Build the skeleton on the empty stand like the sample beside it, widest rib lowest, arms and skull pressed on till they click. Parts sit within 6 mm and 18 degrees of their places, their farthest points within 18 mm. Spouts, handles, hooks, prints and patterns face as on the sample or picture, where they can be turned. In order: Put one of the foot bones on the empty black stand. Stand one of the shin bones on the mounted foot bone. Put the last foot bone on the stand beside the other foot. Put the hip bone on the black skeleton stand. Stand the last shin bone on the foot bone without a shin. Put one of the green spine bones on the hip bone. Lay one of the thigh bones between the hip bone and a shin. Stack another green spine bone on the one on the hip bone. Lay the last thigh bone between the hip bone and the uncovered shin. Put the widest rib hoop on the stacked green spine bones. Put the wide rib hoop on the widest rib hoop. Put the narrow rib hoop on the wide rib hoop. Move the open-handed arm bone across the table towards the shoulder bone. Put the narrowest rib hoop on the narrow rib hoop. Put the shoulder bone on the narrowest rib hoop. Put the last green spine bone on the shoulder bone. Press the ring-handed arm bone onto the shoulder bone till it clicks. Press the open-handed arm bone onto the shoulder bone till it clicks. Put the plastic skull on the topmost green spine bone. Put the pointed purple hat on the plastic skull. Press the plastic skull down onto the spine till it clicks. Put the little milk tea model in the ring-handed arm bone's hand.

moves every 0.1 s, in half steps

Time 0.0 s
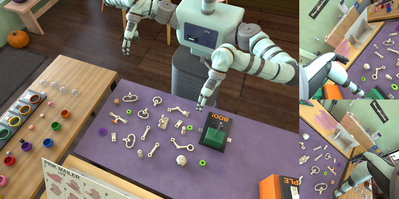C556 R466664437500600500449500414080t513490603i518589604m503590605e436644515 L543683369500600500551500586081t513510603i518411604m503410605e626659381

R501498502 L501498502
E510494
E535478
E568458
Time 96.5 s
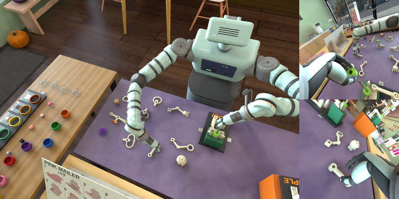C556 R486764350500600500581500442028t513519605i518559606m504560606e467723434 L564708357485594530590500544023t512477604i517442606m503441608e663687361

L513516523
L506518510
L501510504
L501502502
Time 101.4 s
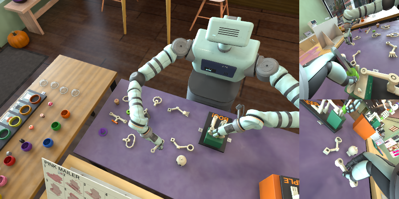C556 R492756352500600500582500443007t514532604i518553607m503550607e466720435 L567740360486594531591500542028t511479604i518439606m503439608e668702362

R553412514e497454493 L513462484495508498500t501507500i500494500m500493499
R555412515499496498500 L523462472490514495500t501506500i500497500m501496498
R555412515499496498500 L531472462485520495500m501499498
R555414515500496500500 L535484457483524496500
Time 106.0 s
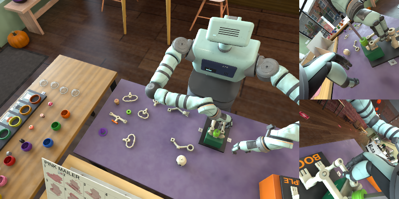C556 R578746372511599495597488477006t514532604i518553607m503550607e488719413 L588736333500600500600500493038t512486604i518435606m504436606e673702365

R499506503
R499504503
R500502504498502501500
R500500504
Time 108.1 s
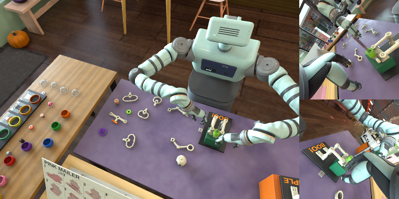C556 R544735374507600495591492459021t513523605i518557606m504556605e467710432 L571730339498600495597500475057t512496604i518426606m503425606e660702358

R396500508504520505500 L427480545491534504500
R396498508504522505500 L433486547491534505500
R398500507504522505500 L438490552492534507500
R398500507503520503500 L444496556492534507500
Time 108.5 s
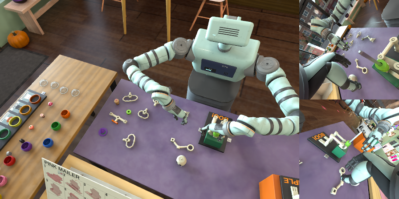C556 R518735375503600497582496443021t513523605i518557606m504556605e458707446 L554727350492599489585501448057t512496604i518426606m503425606e646703355

R398500509503518503500 L446502559492534507500
R400500508504516505500 L447506563492534507500
R408500506503514503500 L451510568493534509500
R419498506503512503500 L455516573495534508500
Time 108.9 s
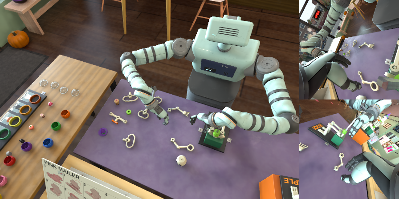C556 R496736377502600500575499433021t513523605i518557606m504556605e454705458 L542729364483597486568502427057t512496604i518426606m503425606e634707354

R438498505501508502500 L460520573495530508500
R456498504501506502500 L466520569497524508500
R475498503 L474516555498518505500
R492496501 L484512541500512504500
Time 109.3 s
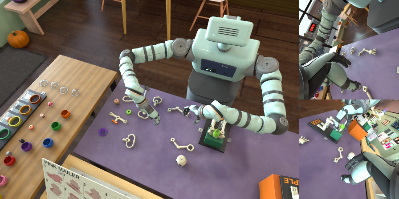C556 R487736378501600500572500431021t513523605i518557606m504556605e453704462 L534734378476596487555502416057t512496604i518426606m503425606e625712355

R500496500 L492506523
L497500510500502500500
L501496504
hold
hold
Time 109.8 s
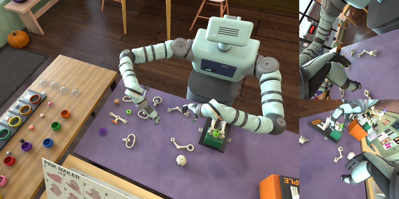C556 R487736377501600500572500431021t513523605i518557606m504556605e453704462 L533734380476596487554502416057t512496604i518426606m503425606e622713355

hold
hold
R504496500 L504498500
R507496502 L506498500
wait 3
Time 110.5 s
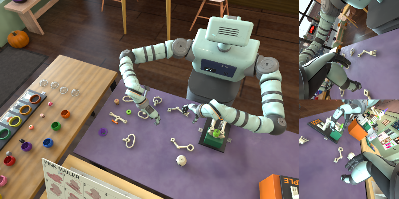C556 R487736377501600500572500431021t513523605i518557606m504556605e453704462 L533735380476596487554503416057t512496604i518426606m503425606e623713355

B500498500
B498491500
B496480500
R496498506 B494468500
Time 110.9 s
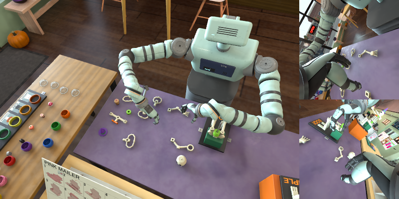C556 R486736378500600501572500431021t513523605i518557606m504556605e449704464 L532735381475596488554503416057t512496604i518426606m503425606e619713357

B492458500
B490451500
B488444500
B487440500
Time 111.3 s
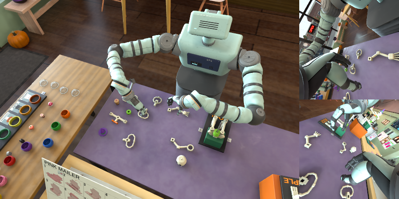C556 R466736392501600500572500431021t513523605i518557606m504556605e432704477 L512735395476596488554503416057t512496604i518426606m503425606e602713370

B487438500
B488438499
B488439499
B489443500
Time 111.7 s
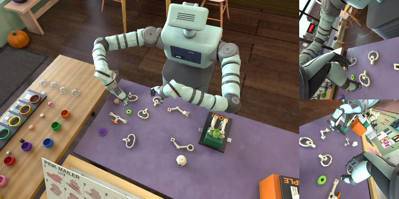C556 R443736409501600500572500431021t513523605i518557606m504556605e409704493 L489735411476596487553502416057t512496604i518426606m503425606e579713386

B490450500
B491458500
L508496499501500502500 B493467500
B495477500
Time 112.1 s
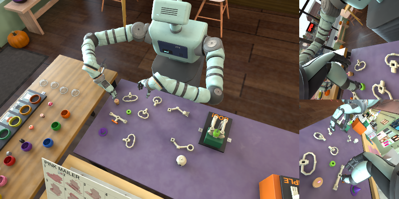C556 R427736420501600500572499431021t513523605i518557606m504556605e393704504 L473734423476596487554502416057t512496604i518426606m503425606e563713398

L506498498 B498488499
hold
hold
hold
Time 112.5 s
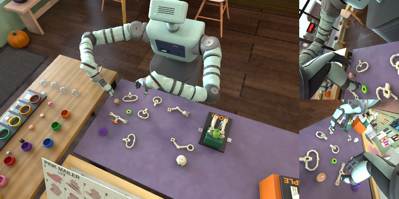C556 R425736422501600500572500431021t513523605i518557606m504556605e390704506 L471735424475596488553503415057t512496604i518426606m503425606e561713399

hold
hold
hold
hold
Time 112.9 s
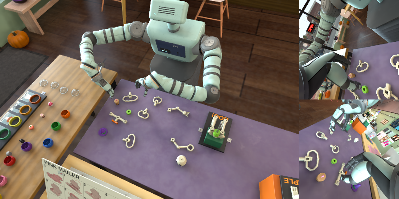C556 R424736422501600500572500431021t513523605i518557606m504556605e390704507 L470735424475596488553503415057t512496604i518426606m503425606e560713399

hold
L495508508500502500500
L482520520499506503500
L472530528498512505500
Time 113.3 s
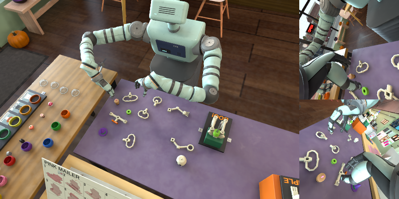C556 R424736422501600500572500431021t513523605i518557606m504556605e390704507 L468737426474596488552503414057t512496604i518426606m503425606e558715400

L467540532498518505500
L461548537498524507500
L456552541497526510500
L456556541497528510500
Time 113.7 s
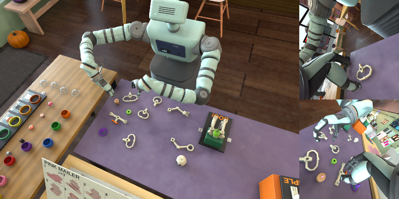C556 R424736422501600500572500431021t513523605i518557606m504556605e390704506 L459748434468594492536504407057t512496604i518426606m503425606e548724404

L458554540499528509500
L462550536498522507500
L467542532498516507500
L477534524500512504500
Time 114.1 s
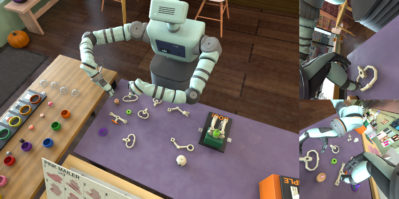C556 R424736422501600500572500431021t513523605i518557606m504556605e390704506 L449760442462592497519505402057t512496604i518426606m503425606e539732411

L485524517499506503500
L493514509
L500504504
hold
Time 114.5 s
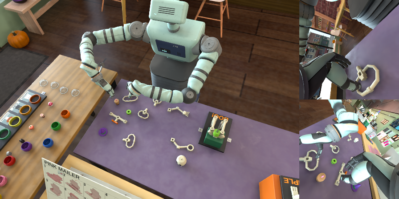C556 R424736422501600500572500431021t513523605i518557606m504556605e390704506 L447764444461592498516505401057t512496604i518426606m503425606e536734414

hold
L503512501501500502500t500495500i500502500m500505500
L503526501
L503524501m500505500
